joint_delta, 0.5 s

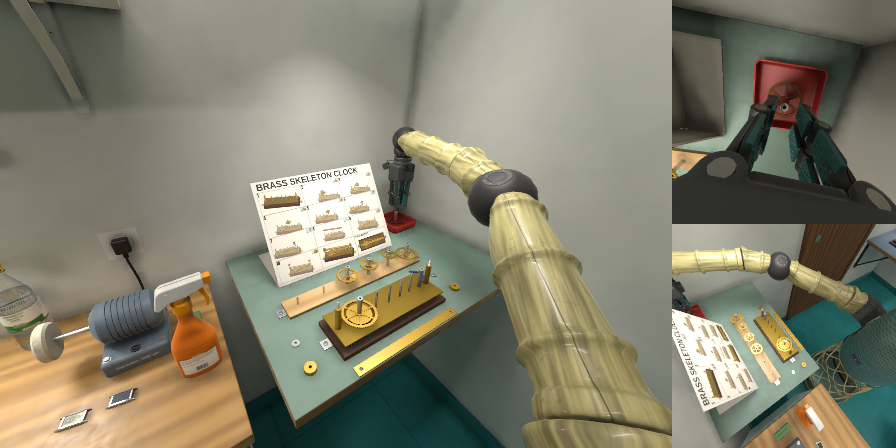R joints 110 31 55 33 -61 -92 -12, 991 -510 959, 0 0 -100, 17 -99 0, 26. Torso joints 472. Base. Camera 139 -25 1350, 86 -24 -46, -27 -96 0

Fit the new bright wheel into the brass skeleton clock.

R602629468745472532837500 B500500500
